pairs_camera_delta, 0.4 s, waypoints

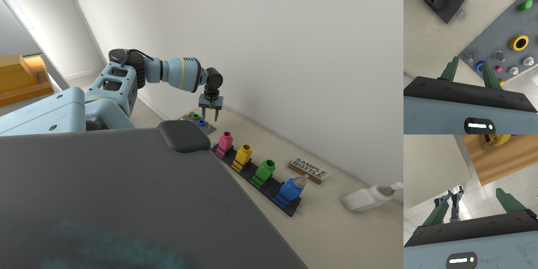R 413 395 50, 1 69 72, 52 61 -59, 110. L 43 -89 711, -1 69 72, -97 -18 16, 54. Base. Head 58 47. Camera 560, 0 -69 -73

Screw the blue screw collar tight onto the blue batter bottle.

R: position x=+0 y=+0 z=+0 | L: position x=-44 y=-25 z=+60 rotation rx=+0.6 ry=-3.2 rz=-3.2 | base forward=+0 left=+0 turn_left=+0.0
